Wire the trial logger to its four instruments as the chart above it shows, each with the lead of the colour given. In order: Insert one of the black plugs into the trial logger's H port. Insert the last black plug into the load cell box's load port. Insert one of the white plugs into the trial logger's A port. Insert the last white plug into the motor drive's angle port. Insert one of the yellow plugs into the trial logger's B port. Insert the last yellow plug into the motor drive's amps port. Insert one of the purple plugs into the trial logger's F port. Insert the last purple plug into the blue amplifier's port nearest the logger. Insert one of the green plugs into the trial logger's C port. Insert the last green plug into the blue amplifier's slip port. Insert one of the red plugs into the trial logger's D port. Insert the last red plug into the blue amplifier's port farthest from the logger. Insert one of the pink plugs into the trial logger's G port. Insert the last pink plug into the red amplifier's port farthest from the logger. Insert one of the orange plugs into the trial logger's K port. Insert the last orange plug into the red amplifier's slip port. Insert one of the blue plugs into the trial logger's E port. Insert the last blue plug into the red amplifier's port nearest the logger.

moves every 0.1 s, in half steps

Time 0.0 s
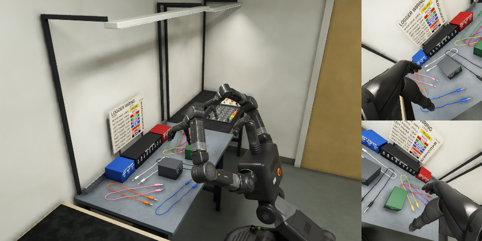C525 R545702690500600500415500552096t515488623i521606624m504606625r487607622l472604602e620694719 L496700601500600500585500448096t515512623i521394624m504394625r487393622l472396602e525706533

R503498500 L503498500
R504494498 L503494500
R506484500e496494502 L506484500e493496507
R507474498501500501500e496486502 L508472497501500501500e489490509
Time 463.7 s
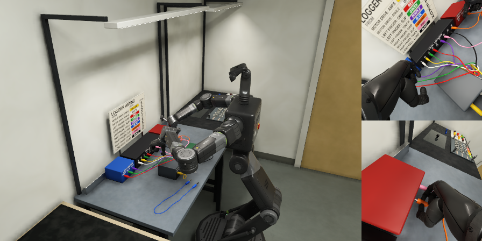C525 R474777755469595503544512589001t516535605i518557607m506546562r490543556l478542551e547698749 L463740630500600500573500432017t516475606i517431607m506456575r490460566l478461560e504692538

R468498517499500501500t505520488i505481487
R468498517t505522486i505479485
R471496517
R470496519
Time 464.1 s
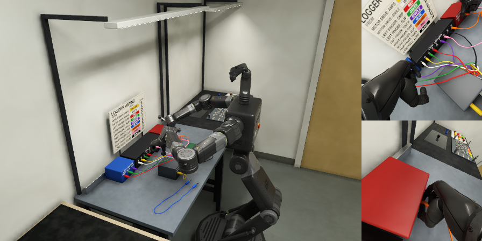C525 R471777756469595503545512589001t514535605i518557608m506546562r490543556l478542551e545699746 L463740630500600500573500432017t516475606i517431607m506456575r490460566l478461560e504692538

R471496517t507521487
hold
hold
R495496506
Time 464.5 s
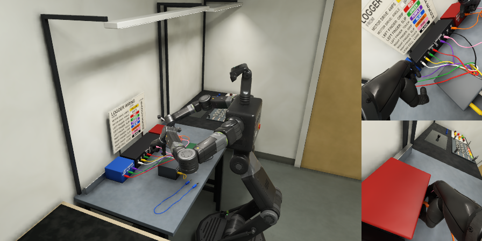C525 R470777756469595503545512589001t513536605i518557608m506546562r490543556l478542551e544700744 L463739630500600500573500432017t516475606i517431607m506456575r490460566l478461560e504692538

R508496500
R510498498
R507498498
hold
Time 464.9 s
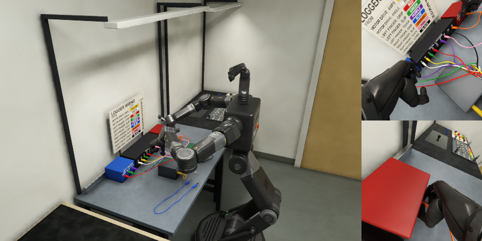C525 R471777756468595503544512589001t514536605i518557608m506546562r490543556l478542551e546699747 L462740630500600500573500432017t516475606i517431607m506456575r490460566l478461560e504692538

hold
Rt505518489i504482487r500500499l500500499
Rt503512493i503487492
Rt501504498i501495498r500500499l501500500
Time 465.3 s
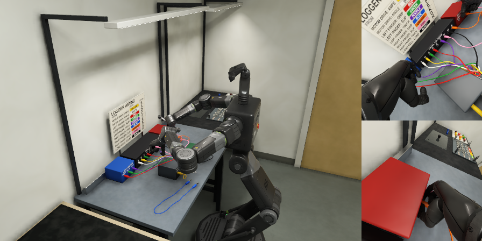C525 R471777756468595503544512589001t515535605i518557608m506546562r490543555l478542550e546699747 L462740630500600500573500432017t516475606i517431607m506456575r490460566l478461560e504692538

Rt500499500i500500501r500500501l500500501
Ri500501500r500500501
Rt500498500i500501499
Rt500497500i500502499
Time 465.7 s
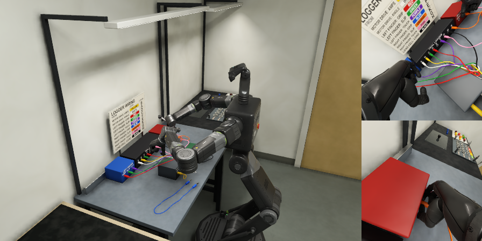C525 R471777756468595503544512589003t515534606i518559609m506546562r490543556l478542551e546699747 L462740630500600500573500432017t516475606i517431607m506456575r490460566l478461560e504692538

Rt500494500i499507499m500499502r500499501l501500501
Rt501494501i499508499m500498506r500498503l500500501
Rt502497500i499509499m500498507r500497504l501499503
Rt502500500m500499507r500498506l501498506
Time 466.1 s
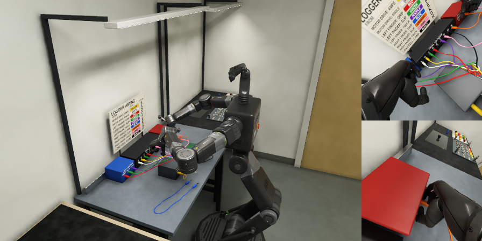C525 R471777755469595503544512589011t516527606i518563606m506544567r490541559l478542553e546699747 L462740630500600500573500432017t516475606i517431607m506456575r490460566l478461560e504692538

R506498505i499507501m500500506
R506492505r500500504l500500503
R507482507i498506502m500500503l500500502
R509468505r500500502e505476512
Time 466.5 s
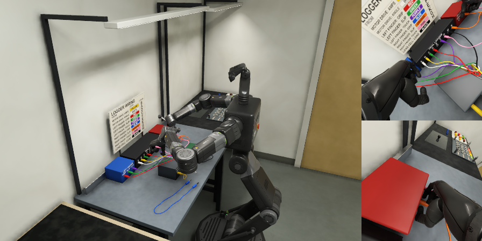C525 R471775755469595503544512589012t517528606i517568607m506543573r490540564l478540558e546698748 L462740630500600500573500432017t516475606i517431607m506456575r490460566l478461560e504692538

R510452501t500496500i498507501r500500502
R512436495501500501500i499502500l500499501
R515430492i500498500
R514434494
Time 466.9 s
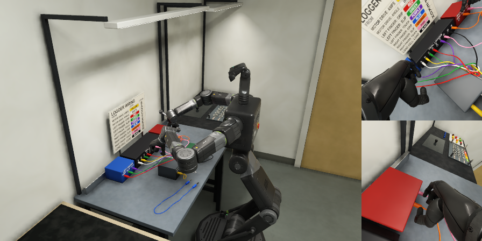C525 R474764755468595504544512589018t517525606i517572608m506543574r490540566l478539559e549691752 L462740630500600500573500432017t516475606i517431607m506456575r490460566l478461560e504692538

R514444494
R511460497e503474508
R508472497
hold
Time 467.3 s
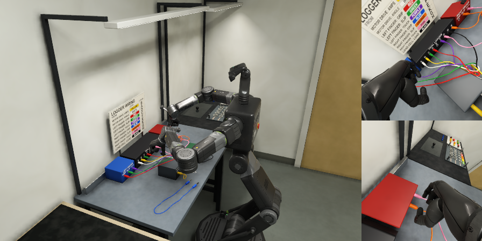C525 R475755754468595504544512589017t517524606i517569608m506543574r490540566l478539560e550686755 L462740630500600500573500432017t516475606i517431607m506456575r490460566l478461560e504692538

R504494501
hold
hold
hold
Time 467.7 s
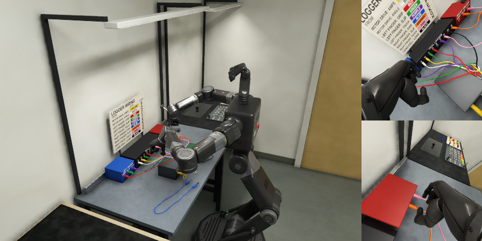C525 R476755754468595503544512589017t517524606i517569608m506543574r490540566l478539560e550685755 L462740630500600500573500432017t516475606i517431607m506456575r490460566l478461560e504692538

B497497500
B490488499
B479476498
B470466498
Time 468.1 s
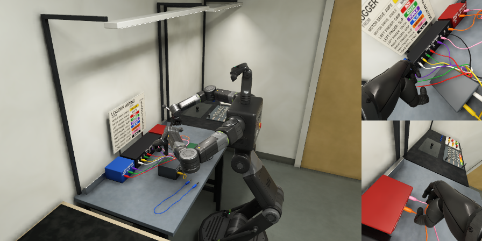C525 R483755758469595504545511589017t517524606i517569608m506543574r490540566l478539560e557685758 L469741634501600500573500432017t516475606i517431607m506456575r490460566l478461560e510692541

B465461498
B465460497
B469465497
B478474498
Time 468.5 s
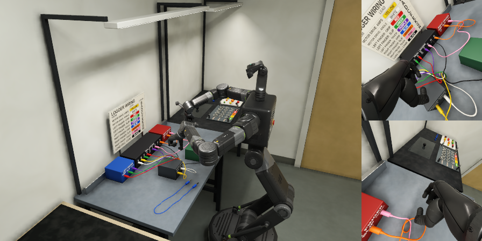C525 R506754769468595503545512588017t517524606i517569608m506543574r490540566l478539560e578685768 L491739646499600500572500431017t516475606i517431607m506456575r490460566l478461560e529692551

B489487499
hold
hold
hold
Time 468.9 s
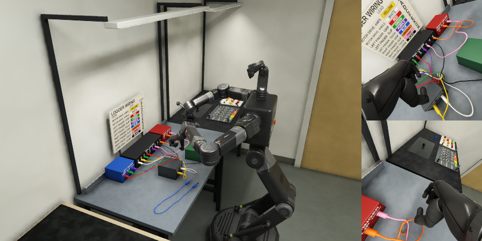C525 R506755769468595504545511589017t517524606i517569608m506543574r490540566l478539560e581685769 L491740645500600500572500431017t516475606i517431607m506456575r490460566l478461560e533692553

hold
hold
hold
hold
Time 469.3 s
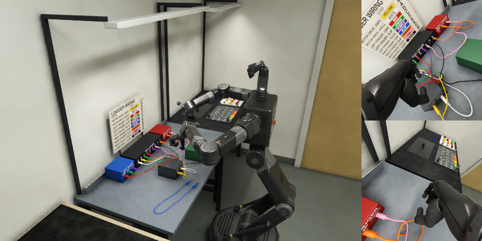C525 R507755770468595504545512588017t517524606i517569608m506543574r490540566l478539560e582685770 L492740646500600500572500431017t516475606i517431607m506456575r490460566l478461560e533692553

hold
hold
hold
L504498498
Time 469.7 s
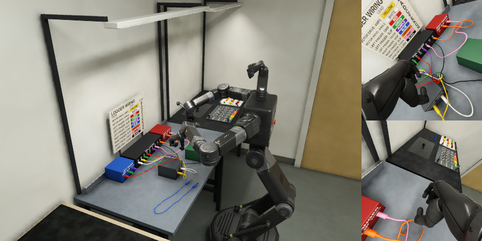C525 R506755769468595504545512588017t517524606i517569608m506543574r490540566l478539560e581685769 L492740646500600500572500431017t516475606i517431607m506456575r490460566l478461560e533692554

R508496500500494500500 L509500490501500499500
R513494498500484497500 L514506475503502497500
R520490496500472494500 L522514452504502496500
R525486493500462494500 L529524432505502491500
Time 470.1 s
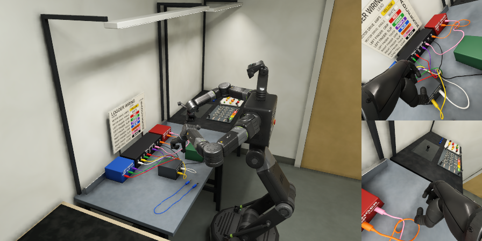C525 R509754769471596499533511594017t517524606i517569608m506543574r490540566l478539560e584684772 L495742639503600502572499430017t516475606i517431607m506456575r490460566l478461560e537691549

R532484491501450493500 L538536413509500487500
R538484488502442491500e550474537 L543542404512498487500
R539482489502438491500 L546550398513496485500
R541482491504436490500 L544558400516494485500
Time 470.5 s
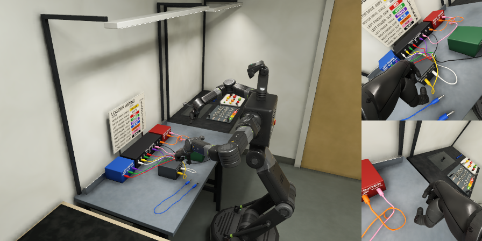C525 R516751766478597491493508599017t517524606i517569608m506543574r490540566l478539560e594680779 L504752620513599511572498431017t516475606i517431607m506456575r490460566l478461560e554683536

R541482491505436491500 L539568409516494485500
R539482489505436491500 L535574416514494488500
R538482488505438491500e559478527 L527572428511494491500
R538482488507438493500e558478522 L521566441510496495500
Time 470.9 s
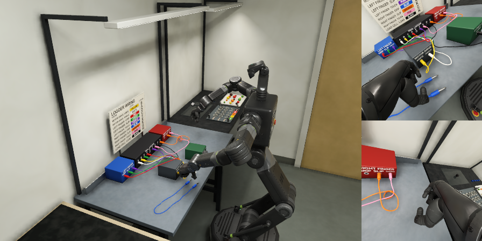C525 R525747763490599488451506587017t517524606i517569608m506543574r490540566l478539560e606676786 L510767604520596521575499434017t516475606i517431607m506456575r490460566l478461560e563677531

R538482488508436494500e559484521 L514550461
R538484488508436494500e559490518 L509532475503500500500
R538482488508438497500e563488517 L504512490
R539486489510438498500e563490514 L503506497
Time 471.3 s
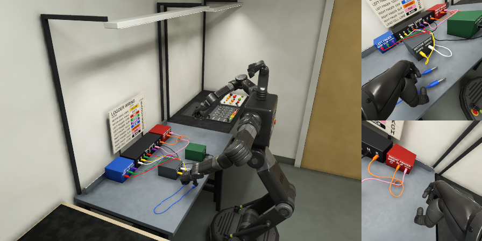C525 R533744761498600492418503557017t517524606i517569608m506543574r490540566l478539560e618673789 L512773599520595523576500435017t516475606i517431607m506456575r490460566l478461560e563678531

R538482488510438498500
R536482487508438500500
R532484488508446500500
R529488491507454501500
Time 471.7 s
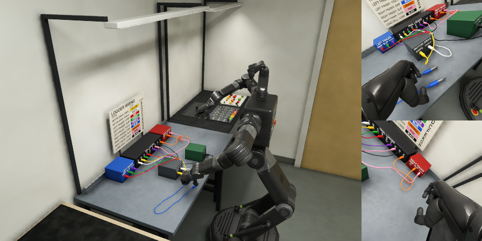C525 R540741758500600498402500520017t517524606i517569608m506543574r490540566l478539560e630672791 L512773599520595523575500434017t516475606i517431607m506456575r490460566l478461560e564678531

R521490495504466501500
R513494498503478500500
R506498500500490500500
R500500500500496500500
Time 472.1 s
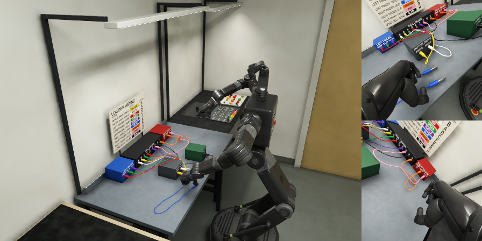C525 R542740757500600500400500506017t517524606i517569608m506543574r490540566l478539560e635672792 L512773599520595523575500434017t516475606i517431607m506456575r490460566l478461560e564678531

hold
hold
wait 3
L500500503
hold
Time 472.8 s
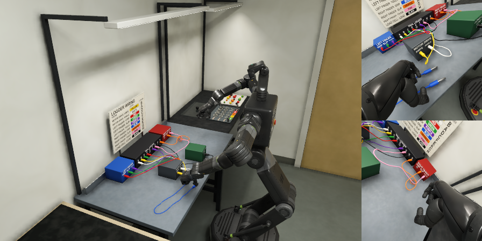C525 R542740757500600500400500506017t517524606i517569608m506543574r490540566l478539560e635672792 L512773599520595523575500434017t516475606i517431607m506456575r490460566l478461560e564678531

hold
hold
R500500503 L504504504500498500500
L508510510501496499500
L514520515501496499500
